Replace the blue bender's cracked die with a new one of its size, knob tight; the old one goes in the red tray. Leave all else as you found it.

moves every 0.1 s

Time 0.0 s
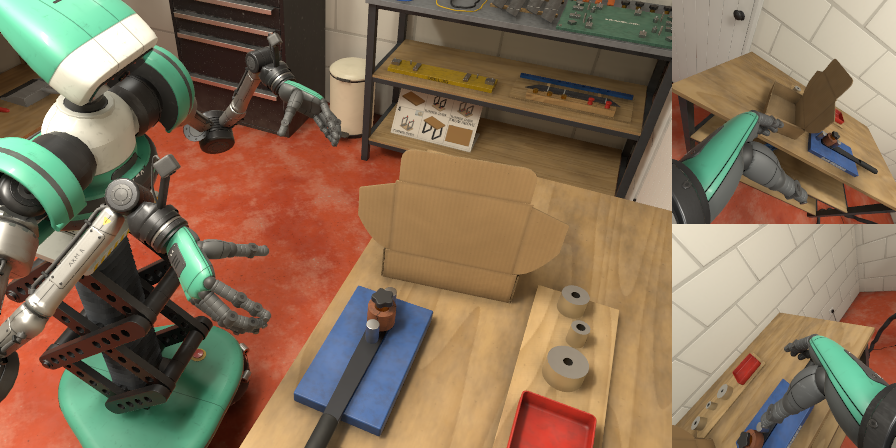C540 R473647398589544513508514401096t515488623i521606624m504606625r487607622l472604602e372671377 L486664525502546411401486490096t515512623i521394624m504394625r487393622l472396602e417707595

hold
B499499503
B497496511
B494491522
B492487533
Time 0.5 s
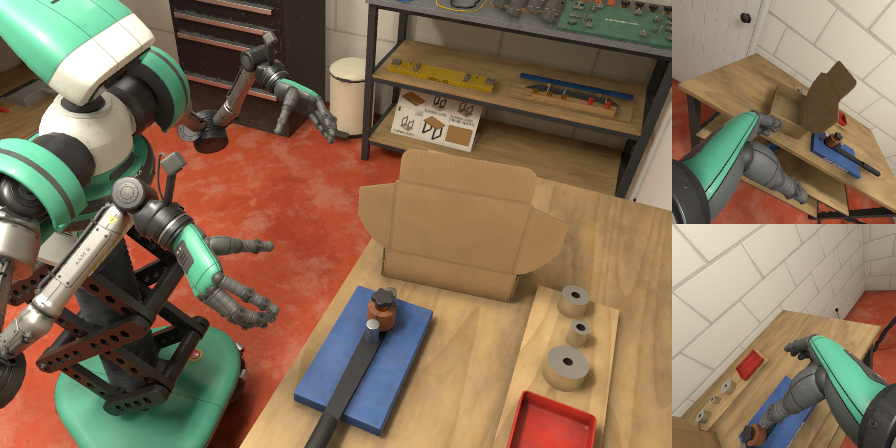C540 R476647401588544517512514402096t515488623i521606624m504606625r487607622l472604602e374671375 L483664529506545411402486486096t515512623i521394624m504394625r487393622l472396602e413707596

B489483543
B487479553
B485476561
B484474568
B483471573
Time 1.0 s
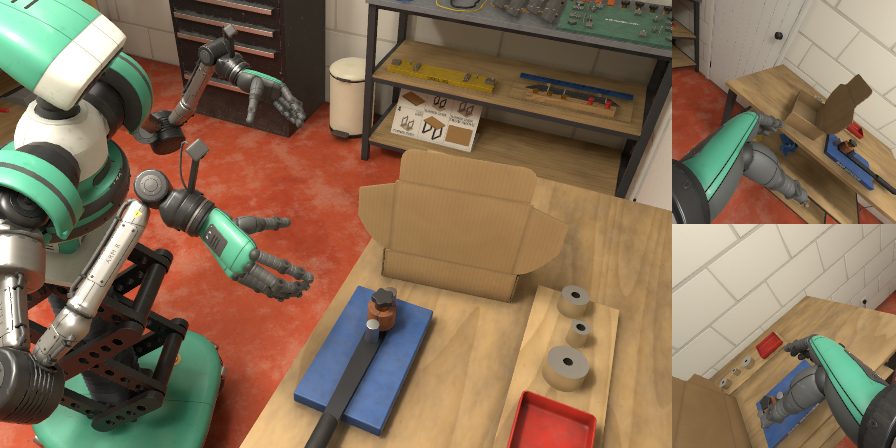C540 R485647417582544536533514407096t515488623i521606624m504606625r487607622l472604602e390671370 L464664543525546415407486465096t515512623i521394624m504394625r487393622l472396602e383707594

B482469577
B481469579
B481469580
B481469579
B482469576
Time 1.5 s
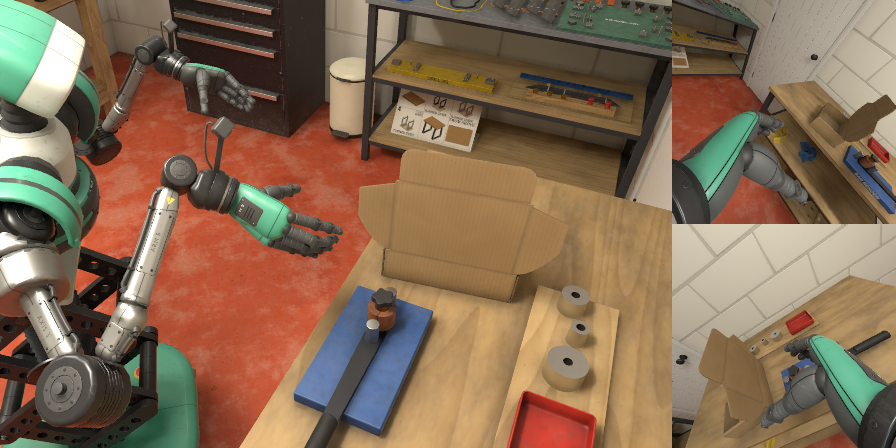C540 R491647441568544558559514421096t515488623i521606624m504606625r487607622l472604602e415671369 L435664555549545426422486439096t515512623i521394624m504394625r487393622l472396602e343707580

B483471572
B484474567
B486477560
B488480551
B490484541
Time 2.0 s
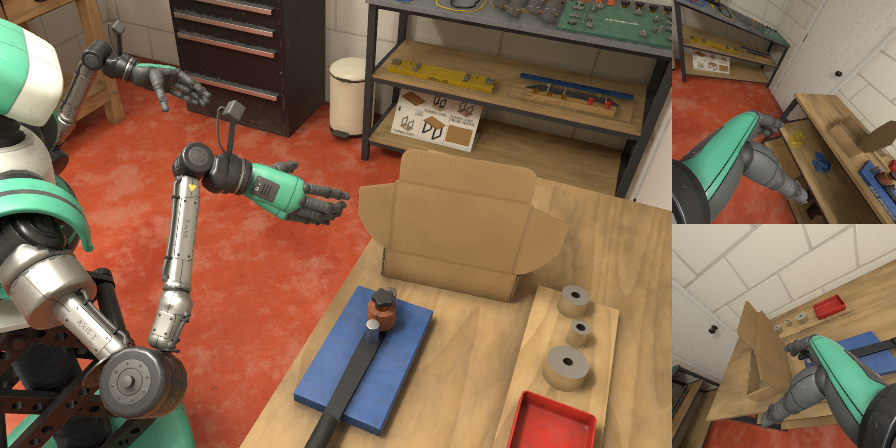C540 R492647460553544572575514436096t515488623i521606624m504606625r487607622l472604602e434671373 L411664559565546439437486423096t515512623i521394624m504394625r487393622l472396602e315707561

B492488531
B494492521
B497496510
hold
hold
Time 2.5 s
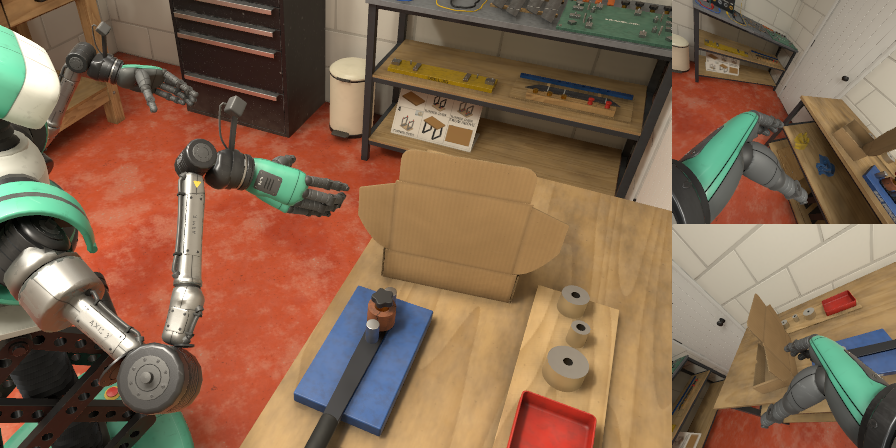C540 R491647464550544575579514440096t515488623i521606624m504606625r487607622l472604602e439671374 L405664559568546442441486420096t515512623i521394624m504394625r487393622l472396602e307707555

hold
hold
hold
hold
Ri501500500r500495501
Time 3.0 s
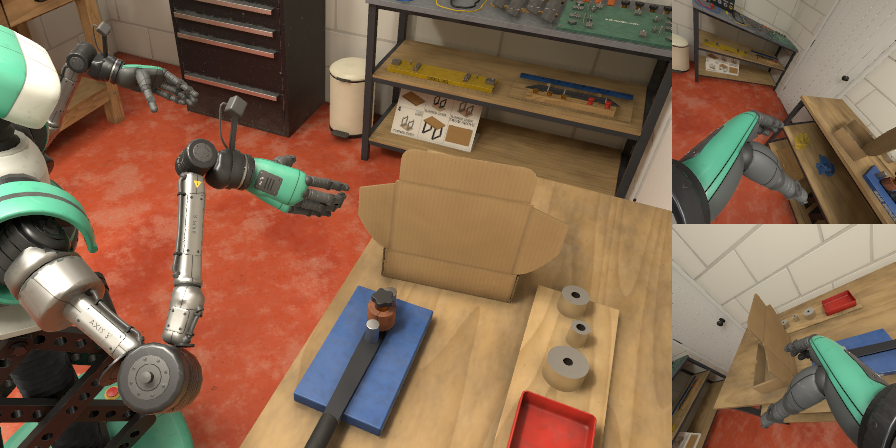C540 R491647464550544575579514440096t515488623i521606624m504606625r487607622l472604602e439671374 L405664559568546442441486420096t515512623i521394624m504394625r487393622l472396602e307707555

Rm501500500r500472499l501485506
Ri502500500m502500500r501440477l505454502
Rr502441452l507437478
Rr505466447l506453454
Rr503492468l504481457
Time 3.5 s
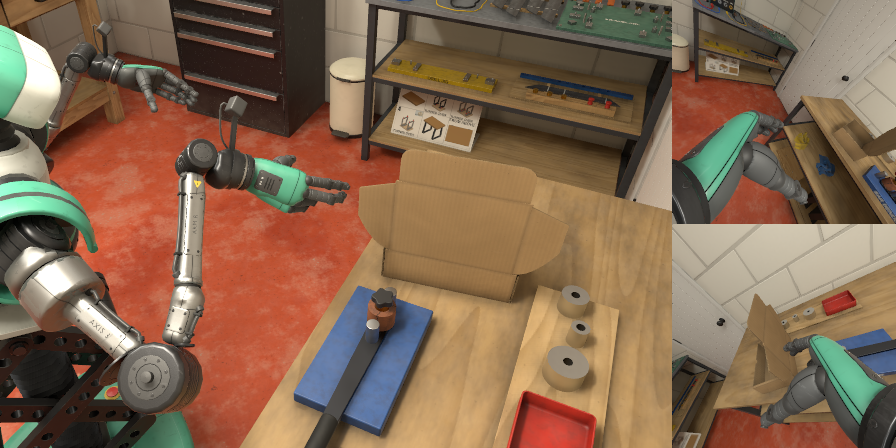C540 R491647464550544575579514440096t515488623i523606624m506606625r490539572l478537573e439671374 L405664559568546442441486420096t515512623i521394624m504394625r487393622l472396602e307707555

Rr500500492l500499478
Rr500500498l501500496
R503500498498500500500t500504501i501493501m500496500r499501498l501501498
R510501493492500502500t500510501i501487501m500490500
R518502487486500503500t500511501i500486501m500488500l500501498
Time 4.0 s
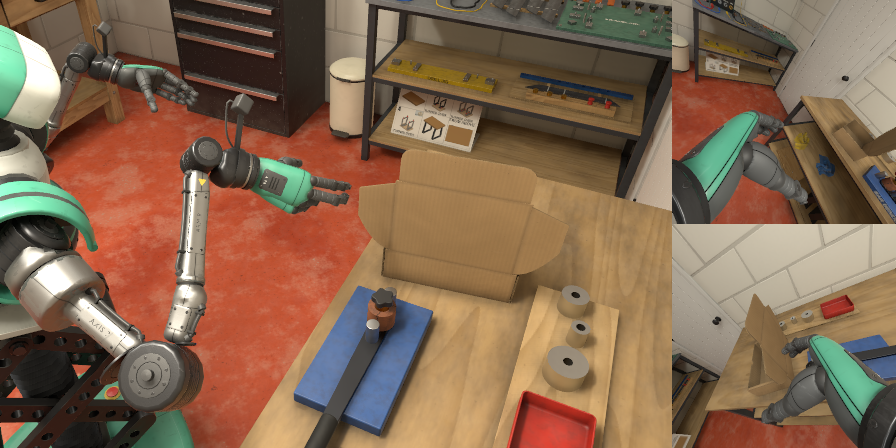C540 R493647463549548573579512439093t515492624i524598625m506602625r490540567l479539561e440670375 L405664559568546442441486420096t515512623i521394624m504394625r487393622l472396602e307707555

R526503481479499504500t500513500i500488500m500488500r500500499
R531504476475499505500t500512500i500496500m500488500
R534505474473499506500t500506500i500496500m501495500
R532507475473500506500t500505500i500496500m501495500
R527510478473500505500t500507500i500497500m500498500l500500499
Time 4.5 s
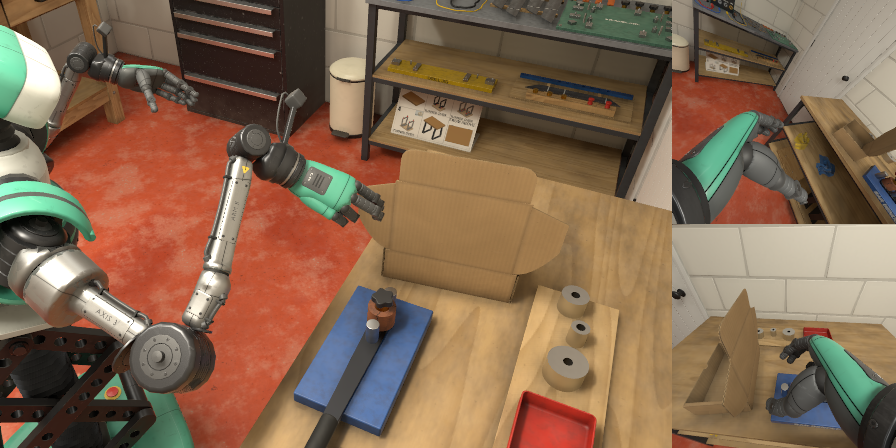C540 R511652449541581541580489440063t515508624i524585626m507587625r490540566l479539560e444665378 L406664559568546442441486420096t515512623i521394624m504394625r487393622l472396602e307707555

R519516480472499505500t500501500i500500499m500499500
R510523482472499505500t500505500i500497500m500497500
R504529481476500504500t500499500i500499500m500498500
R502533476484500503500t500499500
R501532473492500502500l500500501
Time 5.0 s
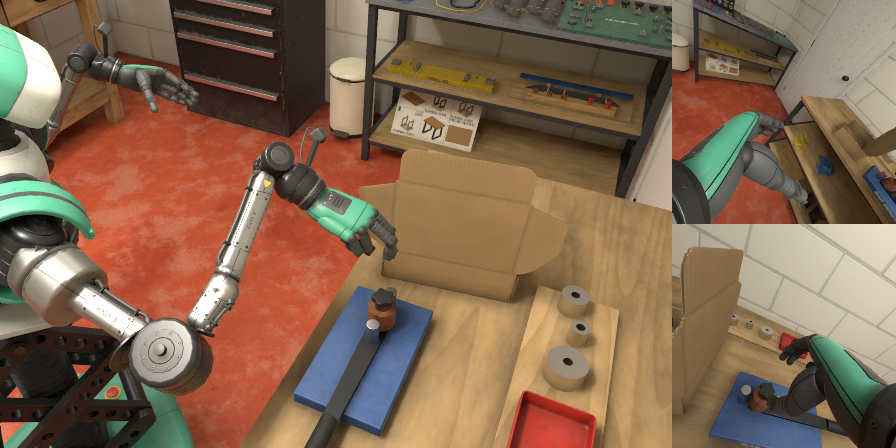C540 R515667436535594505582473449059t515510624i524584625m506584625r490540566l478539559e444664378 L406664559568546442441486420096t515512623i521394624m504394625r487393622l472396602e307707555

R500523478
R499514486
R499506494500500500500l501500500
hold
hold
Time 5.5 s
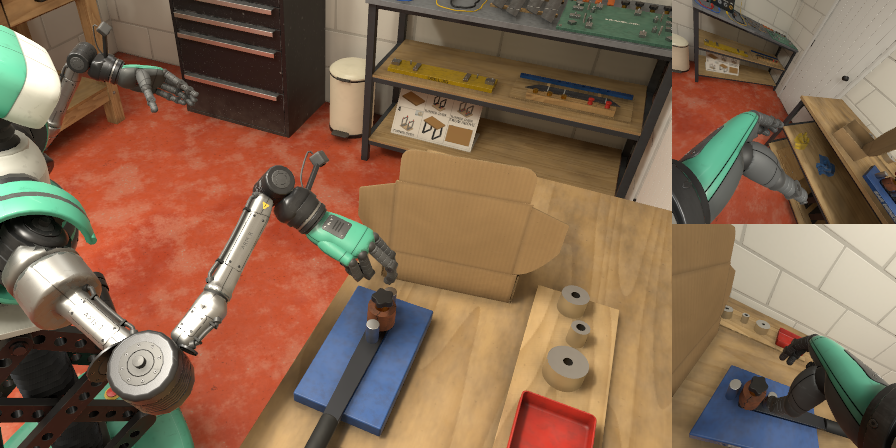C540 R515672431535594504582472449059t515510624i524584625m506584625r490540566l479539560e439663371 L406664559568546442441486420096t515512623i521394624m504394625r487393622l472396602e307707555

hold
R503503500500500503500e503499504
R506507501499500507500e507501509
R510512503499500512500
R512516504498500515500
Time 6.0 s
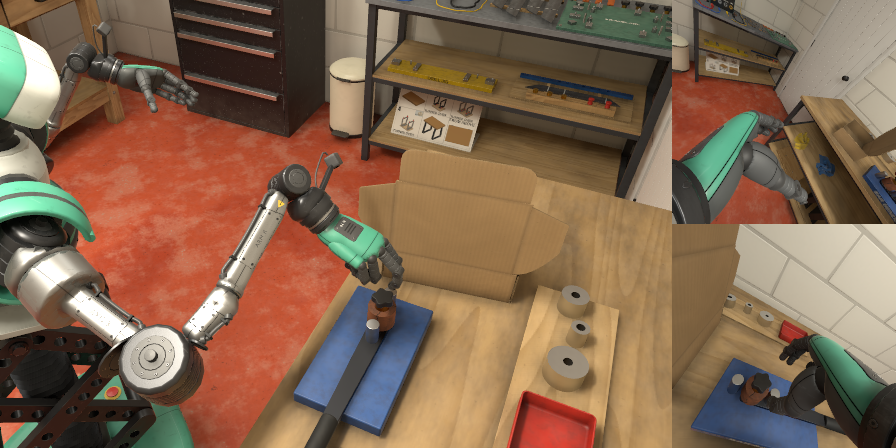C540 R518677431522598502585482450059t515509624i524584625m506584625r490540566l479539560e441664374 L405664559568546442441486420096t515512623i521394624m504394625r487393622l472396602e307707555

R513517503498500516500
R511518503499500515500t500503500i500497500m500497500
R508521502499500512500t500505500i500498500m500498500
R506523501499500508500t501515499i499493500m500493499r500500498l500500498
R503521501t500503500i500496500m500496500r500500501l500499500
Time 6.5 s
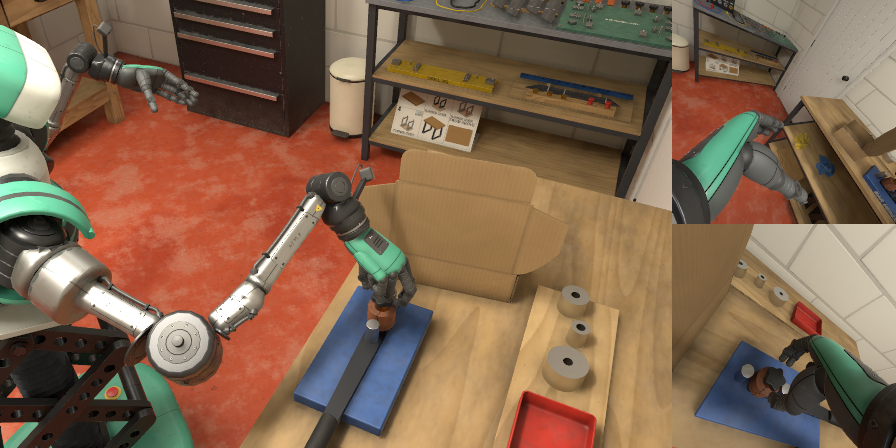C540 R522688433500600500587500450046t516518624i523579625m506580625r490540565l479539559e447667384 L406664559568546442441486420096t515512623i521394624m504394625r487393622l472396602e307707555

R501518500t500505500i500492500m500491500r500500501
R499511500t499507500i500489500m500489500r500500501l500500501
Rt499510500i500488500m500488500
Rt500510500i500491500m500488500
Rt501508498i499494498m500496498r500500499l500500499
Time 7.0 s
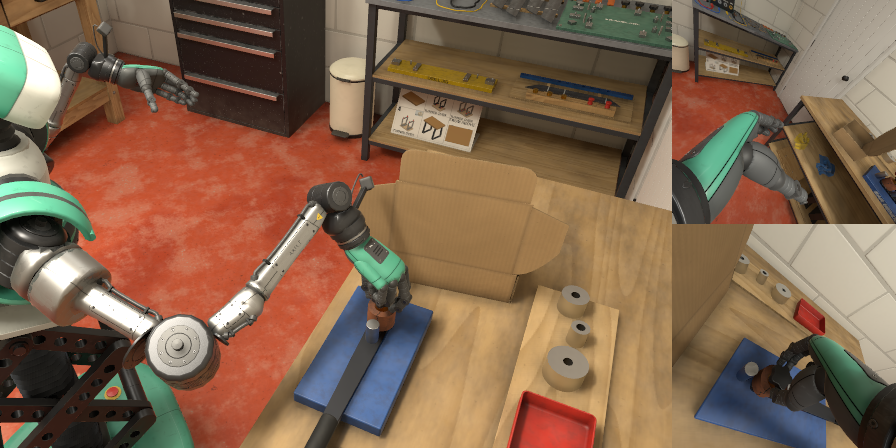C540 R522691433500600500587500450033t515522625i524571626m506570627r490540566l478539560e446669384 L406664559568546442441486420096t515512623i521394624m504394625r487393622l472396602e307707555

Rt502525492i498487496m499489495r500500497l501500498
Rt504539484i497480493m499483491l501500497
Rt504539483i498479493m499481491r500500497
R500499500t505540483i498476492m500479491r500500497l501500497
Rr500500497
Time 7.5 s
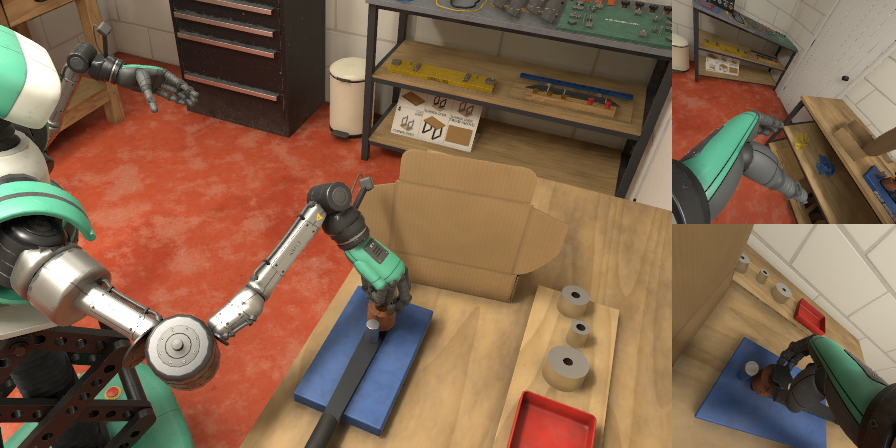C540 R522692433500600500587500450031t515524624i525570625m506569625r490540562l479539556e446669383 L406664559568546442441486420096t515512623i521394624m504394625r487393622l472396602e307707555

R500499500500499500500r500500497l501501498
R500498500500497500500r500500497l500500498
R500498500500494500500
R500498500500490500500r500501497l500500498
R500498501500484500500
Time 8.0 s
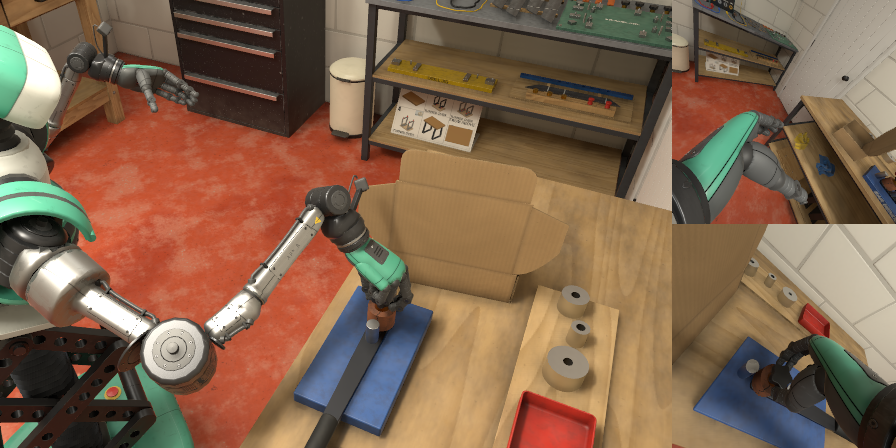C540 R522692432500600500592500460031t515524624i525570625m507570625r490540558l479539553e445668381 L406664559568546442441486420096t515512623i521394624m504394625r487393622l472396602e307707555

R500499501500479500500
R499499500500473500500i496477493r499501499l500501499
R499499500500467500500e486489477
R499499500501456501500
R499500500501448501500t507540482r500502499l500501499
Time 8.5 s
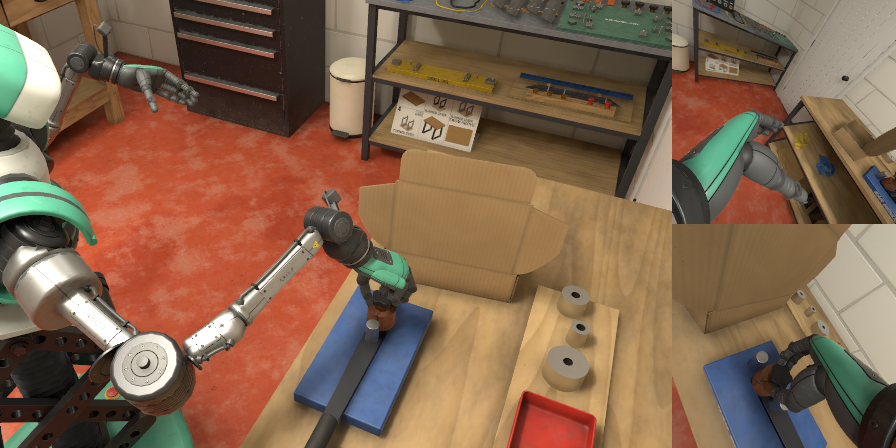C540 R522691432499600499597501523031t514524624i525570626m507570625r490542557l478541551e439664371 L406664559568546442441486420096t515512623i521394624m504394625r487393622l472396602e307707555

R499500500501446500500
R499499500501446500500
R499499501500446500500
R499499501500446501500t505536486i496478493m498481493
R499499500500445501500t502518496i498490498m499491498
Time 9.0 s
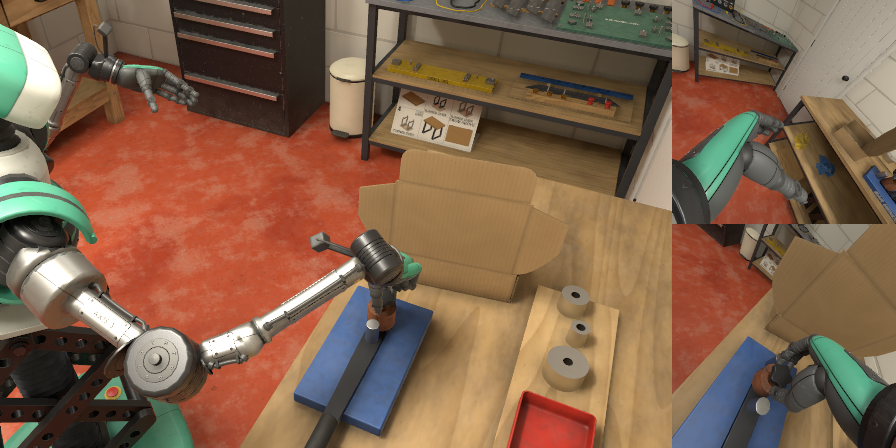C540 R522691433500600500534500594031t516524624i524571626m506569625r490543556l478541551e442666376 L406664559568546442441486420096t515512623i521394624m504394625r487393622l472396602e307707555

R499499500500444500500t499500500i501500500m501500500
R498499500500457500500t499499500i501501500m501501500
R498499500500477500500t500499500i501502500m501502500
Rt501500500i500502500m500502500
Rt501498499i500504499m500504499
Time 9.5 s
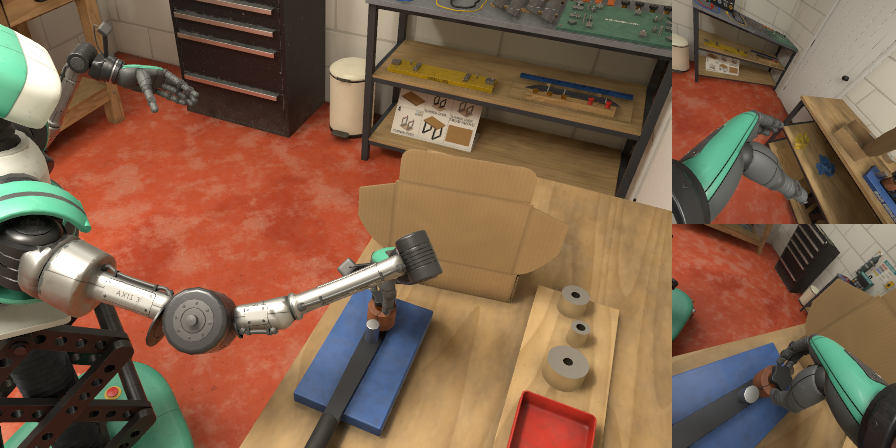C540 R522691433500600501483499599037t515521625i525573626m507573626r490543556l478541551e451663393 L406664559568546442441486420096t515512623i521394624m504394625r487393622l472396602e307707555

R499499499499500500500t500491499i499508499m500510499r500498504l500499503
Rt500492500i499505500m500510500r500499503
Rt499496500m499505500r500498507l501498506
R501500504500505500500m499498500r500500504l500500504
R501500511500511500500r500500504l500500503
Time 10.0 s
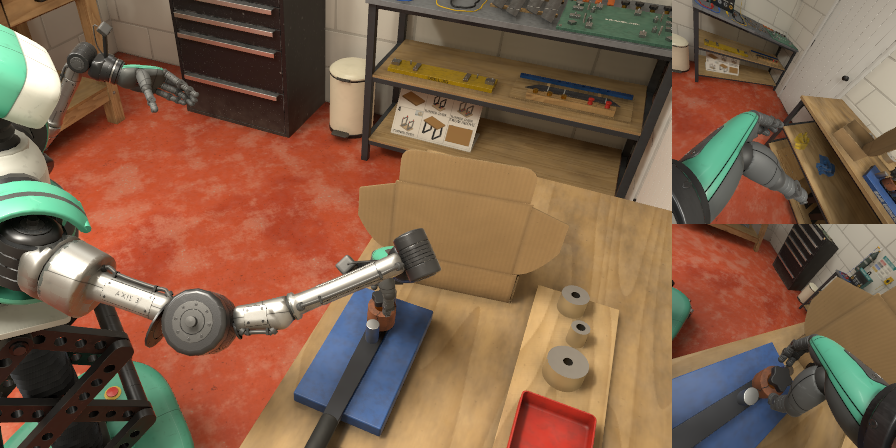C540 R522691434500600500487500599050t515514624i524579626m506580625r490541562l478540557e451663393 L406664559568546442441486420096t515512623i521394624m504394625r487393622l472396602e307707555

R507500515500515500500t500501500r500500502l500500502
R518500515500517499500r500500502
R520500518500517499500t499506500
R512500524500517500500t499509500r500500502l501500501e501500502
R499499523500517500500t501511500r500499501
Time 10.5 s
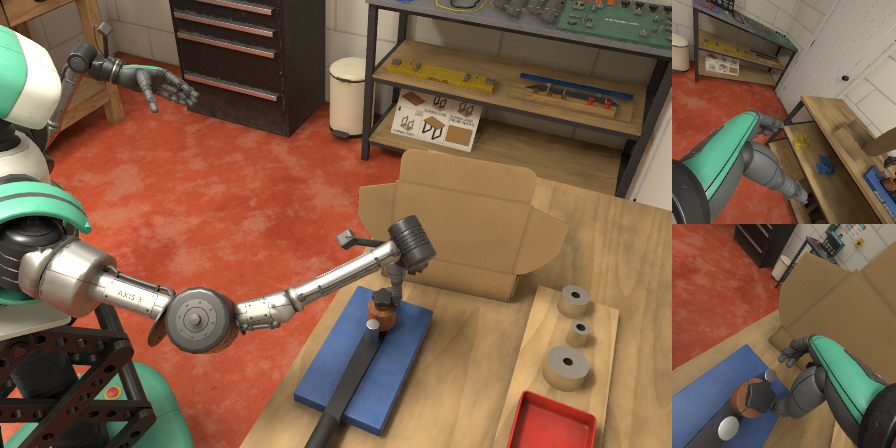C540 R529691443499600499518501598054t509510624i524579626m506579625r490541565l478539559e452664394 L406664558568546442441486420096t515512623i521394624m504394625r487393622l472396602e307707555

R485499517500517499500t506512500r500499501l501500501
R477499505501517499500t510508501
R476501491501518500500t511501501
R487501480501518500500t508496501
R502501473500517500500t503493501
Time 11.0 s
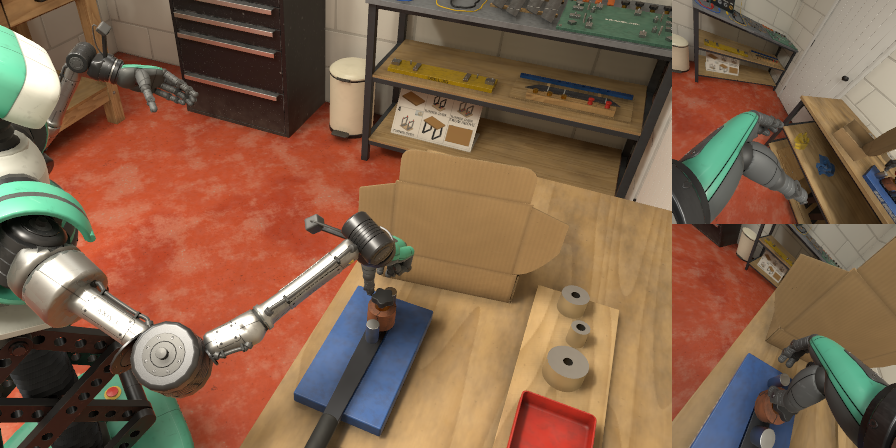C540 R520691441501600500548500588042t520522624i524579626m506579625r490540566l479539559e444667379 L405664559568545442441486420096t515512623i521394624m504394625r487393622l472396602e307707555

R517500475500517500500t498493500
R527500480500517500500t493492500
R531500490500517500500t487495500
R530500503500517499500t484506500
R519501516500517499500t489513500
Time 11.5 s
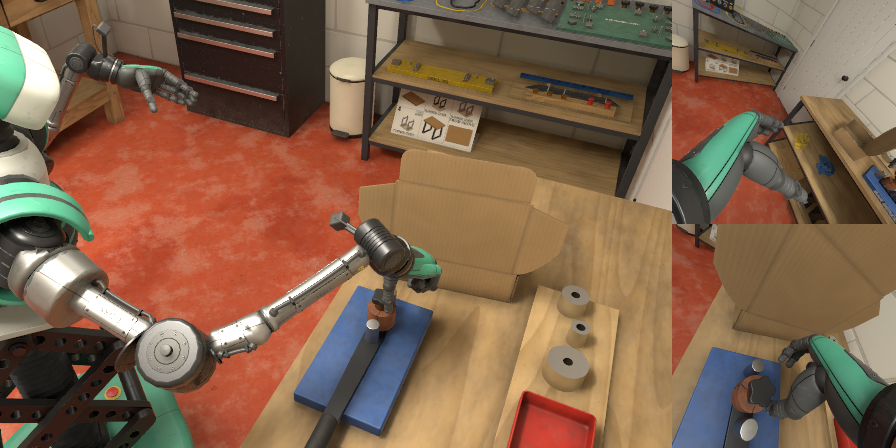C540 R533691436500600500573500568059t511505624i524579626m506579625r490540566l479539559e445666380 L406664558568546442441486420096t515512623i521394624m504394625r487393622l472396602e307707555

R504500523500517499500t496514500
R490498522500517500500t502513500
R479499516500517500500t509508501
R476501500499517500500t511499502
R480502483499517500500t510492502
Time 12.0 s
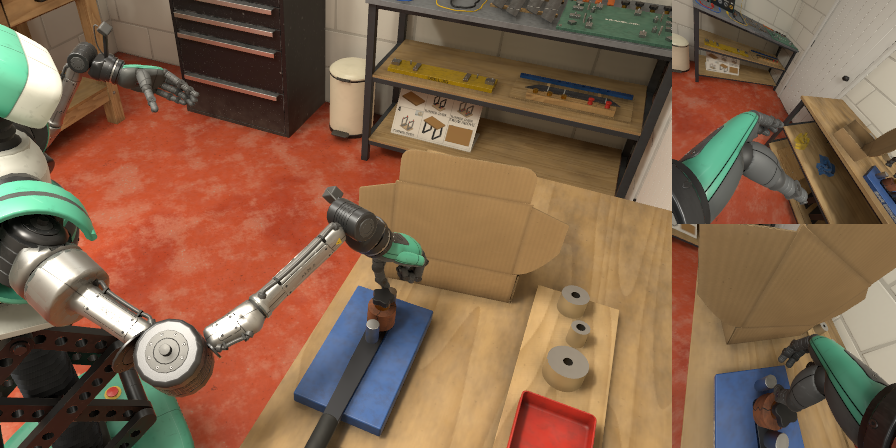C540 R527690442500600500590500543036t515528623i524579626m506579625r490540566l479539559e444666379 L405664559568545442441486420096t515512623i521394624m504394625r487393622l472396602e307707555

R492502471500517500500t506488502
R504502465500517500500t500486501
R515501468499518501500t493487501
R524502476499518501500t487494500
R527503492499517500500t486506500
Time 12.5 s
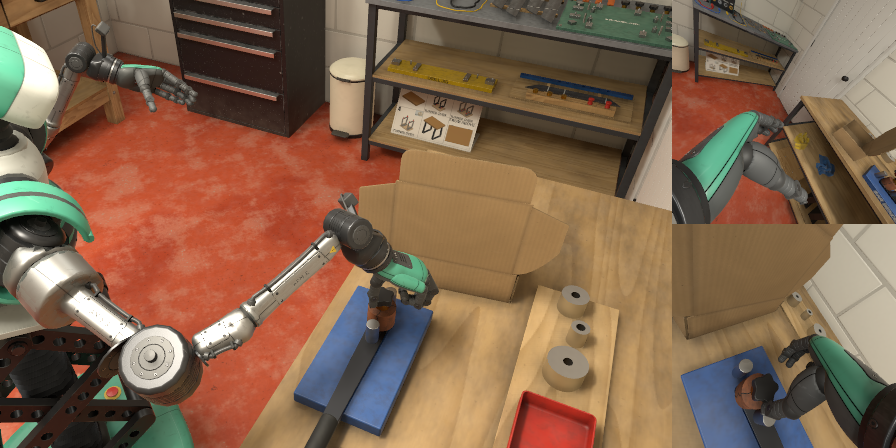C540 R531690428500600501599500512063t516500624i524579626m506579625r490540566l479539559e441665375 L405664558568545442441486420096t515512623i521394624m504394625r487393622l472396602e307707555

R523502508499516499500t491515500e516503526
R511501521499517499500t498515500e514502525
R497500526500517500500t506514500
R484500521500517500500t512507501
R475501509499518500500t512495502
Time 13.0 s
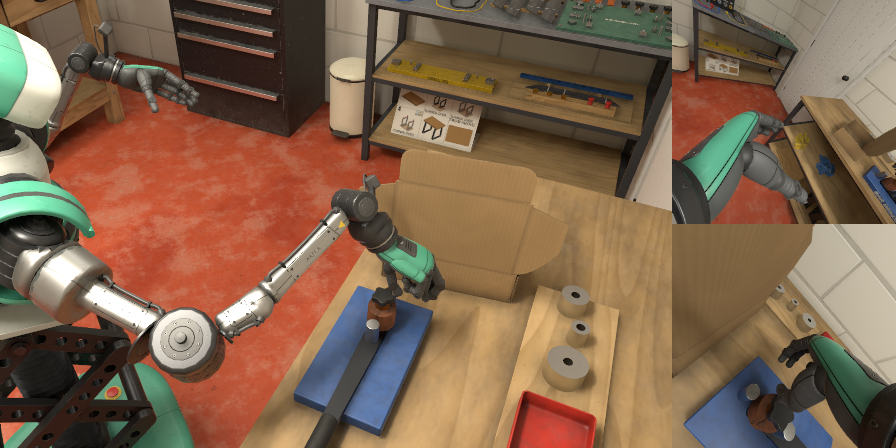C540 R532690437500600501598500482033t513531621i524579626m506579625r490540566l479539559e447666385 L406664559568546442441486420096t515512623i521394624m504394625r487393622l472396602e307707554

R474502491499518500500t510486503
R478502474499518500500t503483503
R483500478499517500500t498485502
R486500495499517501500t490490501
R491499507500513501500t492497500
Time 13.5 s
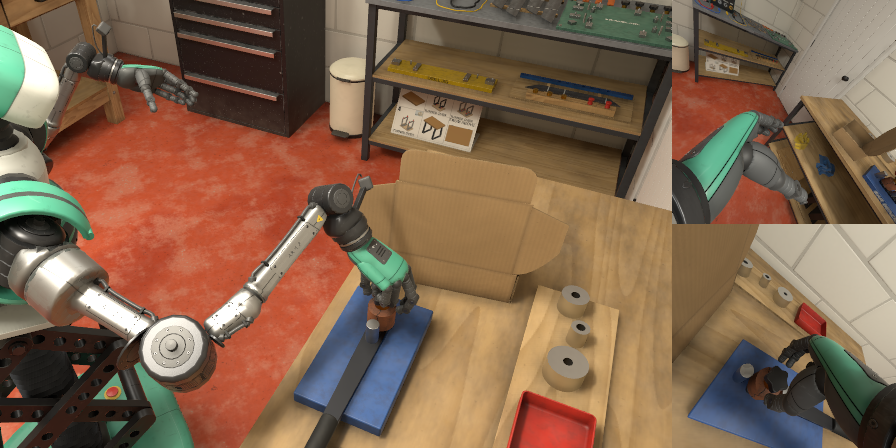C540 R522690431500600501588500452053t519510625i524579626m506579625r490540566l479539559e445667382 L405664558568546442441486420096t515512623i521394624m504394625r487393622l472396602e307707555

R496499507t494501500
R499499503499501500500t497504500
Rt498505500
hold
R504501498500493500500
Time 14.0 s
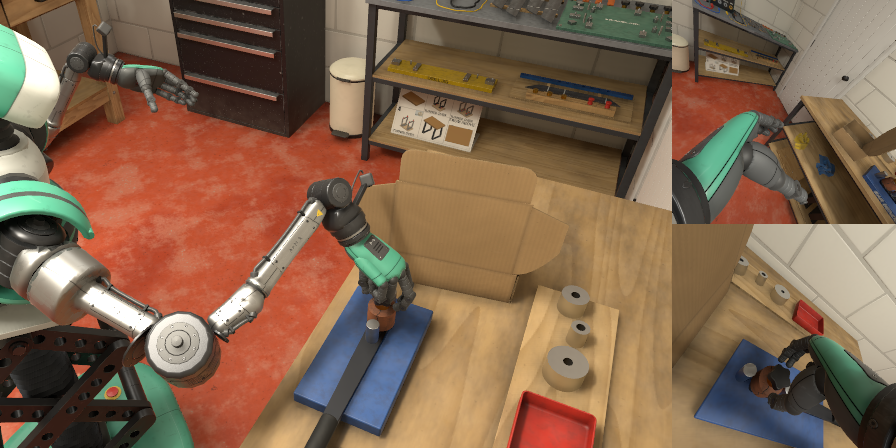C540 R522690433500600500587500451049t515514625i524579626m506579625r490540566l479539559e446667384 L406664559568546442441486420096t515512623i521394624m504394625r487393622l472396602e307707554

R510502496500483501500
R512502489500478501500
R512500481500478500500
R516500482500482499500t498507499
R525500491501486499500t498512499
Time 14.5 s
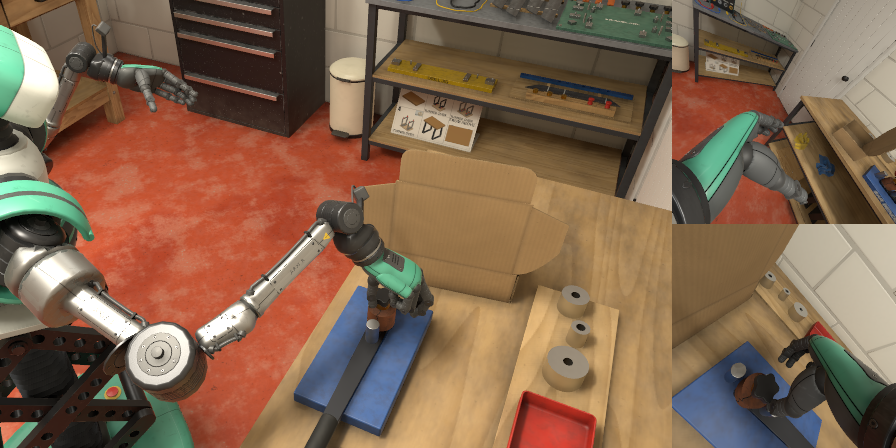C540 R529690427500600499599500484057t512507624i524579626m506579625r490540566l479539559e443665377 L405664558568545442441486420096t515512623i521394624m504394625r487393622l472396602e307707555

R526500507501491500500t501514499
R519500522t504512499
R506499528500502499500t506509500e511501519
R492500527500507499500t509502501
R482500515500513499500t508495502
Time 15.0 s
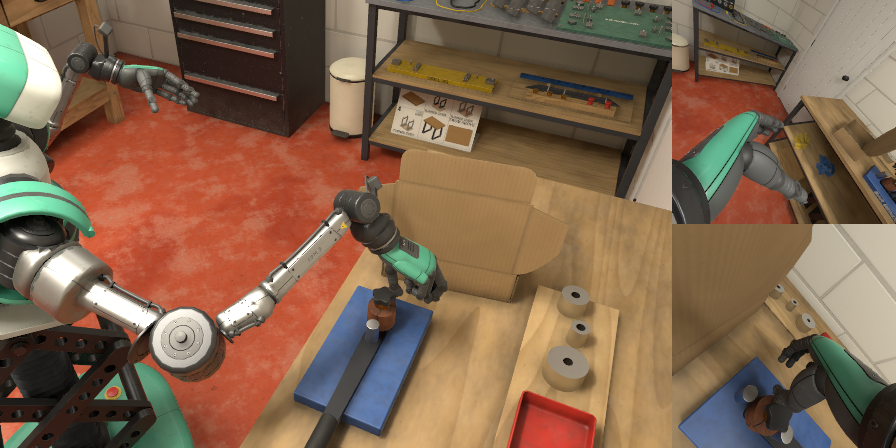C540 R533690436500600500599500483037t516527623i524579626m506579625r490540566l479539559e447666385 L406664559568546442441486420096t515512623i521394624m504394625r487393622l472396602e307707555

R476501501500518500500t505495502i499499500
R474500490499522500500t498500501i499493500m500494500
R474498489499524500500i500489499m500489500
R481497491500518500500t492501500i500494499
R491498494500509500500t492498500i500495500m500495500
